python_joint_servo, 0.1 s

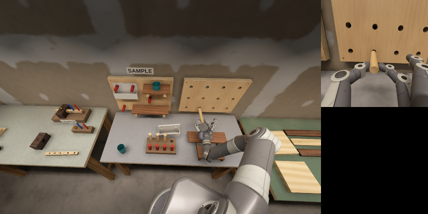R joints 16 91 19 99 -6 -105 102, 690 149 151, 91 42 2, 42 -91 0, 17, tips 0 -23 175, 30 95 176, 0 18 177, -30 95 176. Torso joints 949. Base. Head 28 50. Camera 8 193 1044, 57 30 -77, 47 -88 0
arm.servo_j([0.287, 1.591, 0.325, 1.734, -0.109, -1.833, 1.787])
arm.gripper.move(0.017)
arm.move_thumb(0.000, -0.023, 0.175)
arm.move_index(0.030, 0.095, 0.176)
arm.move_middle(0.000, 0.018, 0.177)
arm.move_ring(-0.030, 0.095, 0.176)
torso.move(0.949)
base.move(0.000, 0.000, 0.000)
head.move(0.488, 0.874)

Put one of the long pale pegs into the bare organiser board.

arm.servo_j([0.285, 1.592, 0.325, 1.731, -0.109, -1.830, 1.787])
arm.gripper.move(0.003)
arm.move_thumb(0.000, 0.005, 0.161)
arm.move_index(0.030, 0.094, 0.176)
arm.move_middle(0.000, -0.025, 0.152)
arm.move_ring(-0.030, 0.094, 0.176)
base.move(0.000, 0.000, 0.001)
